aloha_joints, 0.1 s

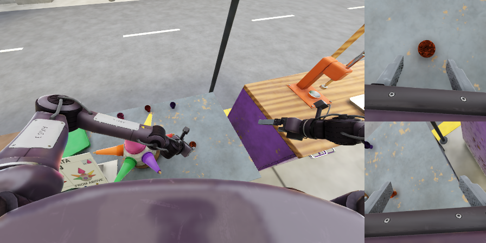R joints 74 115 -88 127 -39 6 115, 397 -402 1089, 54 26 -80, -10 -92 -37, 110. L joints 73 28 -119 114 -24 -45 107, 382 -32 916, 41 -37 -83, -67 -74 0, 70. Torso joints 860. Base. Head 0 57. Camera 124 -4 1557, 54 0 -84, 0 -100 0
[1.281, 0.490, -2.073, 1.993, -0.420, -0.790, 1.873, 0.63, 1.284, 2.009, -1.544, 2.219, -0.683, 0.108, 2.013, 1.00, 0.860, 0.000, 0.000, 0.000, -0.002, 1.002]

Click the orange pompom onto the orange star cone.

[1.204, 0.396, -2.107, 1.866, -0.322, -0.835, 1.884, 0.63, 1.284, 2.008, -1.545, 2.220, -0.682, 0.107, 2.014, 1.00, 0.860, 0.000, 0.000, 0.000, -0.001, 1.001]
